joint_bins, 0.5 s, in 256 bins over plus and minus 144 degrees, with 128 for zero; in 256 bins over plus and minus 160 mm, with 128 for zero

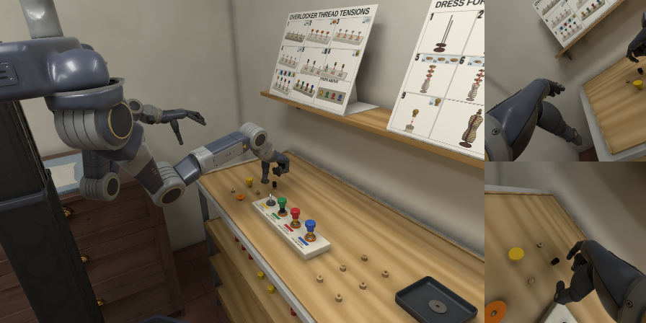R joints -49 42 44 65 -18 -61 -15, 585 51 65, 0 2 -100, 92 40 1, 34, tips 17 14 110, 15 82 116, 6 43 74, -10 40 66, -22 39 60. L joints 22 -7 30 127 52 -72 -43, 399 352 201, 50 -1 -87, -87 0 -50, 96, tips 15 12 123, 21 -106 124, 4 -106 125, -13 -107 122, -28 -104 102. Torso joints 587. Base. Camera 93 -819 589, 36 84 -41, 90 -43 -8

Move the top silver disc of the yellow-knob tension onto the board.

128 119 131 146 140 117 118 52 129 133 127 129 122 128 127 128 128 127 129 128 128 128 128 128 128 128 128 128 128 128 255 128 128 128 128 128 128 128 128 128 128 128 128 128 128 128 128 128 128 128
